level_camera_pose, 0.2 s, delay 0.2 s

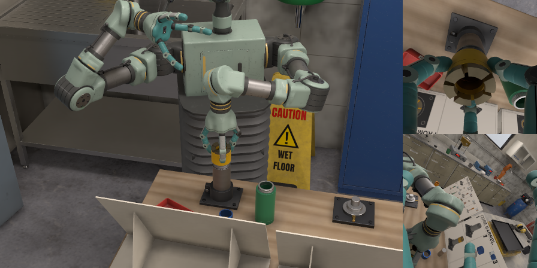R -46 634 1430, 80 7 -60, -59 -11 -80, 142, tips 0 -82 147, 71 41 147, -71 41 147. L 37 975 1373, 1 100 0, 84 0 54, 51, tips 0 33 145, 28 -17 146, -31 -16 146. Camera 1151, -1 55 83, 100 2 0
R489658607580507440441489420142t500500500i500500500m500500500 L509744593501600500584500554051t500500500i500500500m500500500

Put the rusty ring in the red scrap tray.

R488658607580507440441489420119t500515499i486492499m514492499 L510738593501600500584500554036t500480492i472514487m530514487
